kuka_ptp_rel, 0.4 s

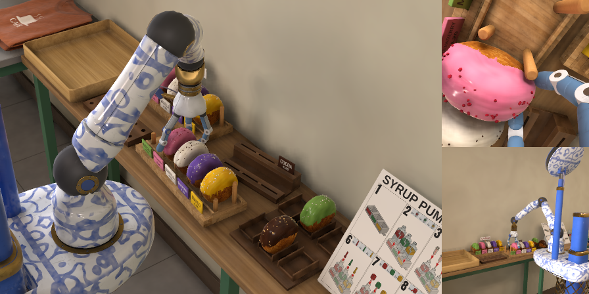R joints 11 35 45 110 -33 49 53, 451 171 82, -1 -2 -100, 100 -2 -1, 86, tips 0 -92 142, 27 16 147, -26 15 147. Torso joints 509. Base. Camera -367 -1026 1170, 49 63 -61, 81 -59 3

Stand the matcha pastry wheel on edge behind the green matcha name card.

PTP_REL {A1 0.16, A2 -0.36, A3 0.20, A4 0.20, A5 0.25, A6 0.10, A7 -0.08}
GRIP(98.0)
SET_thumb({thumb_x 0.0, thumb_y -3.9, thumb_z -1.5})
SET_index({index_x 2.7, index_y 1.3, index_z 0.1})
SET_middle({middle_x -2.2, middle_y 1.0, middle_z 0.0})
